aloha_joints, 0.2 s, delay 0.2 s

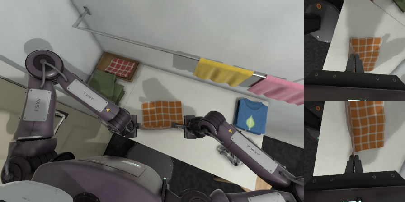R joints 55 72 -78 129 -67 -20 37, 345 -212 205, 11 18 -98, 97 20 15, 2. L joints 101 15 -123 132 -60 -21 122, 291 49 214, 16 -6 -98, 97 21 15, 2. Torso joints 892. Base. Camera 215 -129 988, 29 16 -94, 23 -97 -9
[1.762, 0.261, -2.150, 2.298, -1.043, -0.374, 2.132, 0.02, 0.967, 1.254, -1.360, 2.251, -1.166, -0.347, 0.647, 0.02, 0.892, 0.000, 0.000, 0.000]

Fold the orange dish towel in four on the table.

[1.728, 0.359, -2.195, 2.169, -0.944, -0.296, 1.901, 0.00, 0.988, 1.100, -1.362, 2.061, -1.236, -0.310, 0.633, 0.00, 0.892, 0.000, 0.000, 0.000]
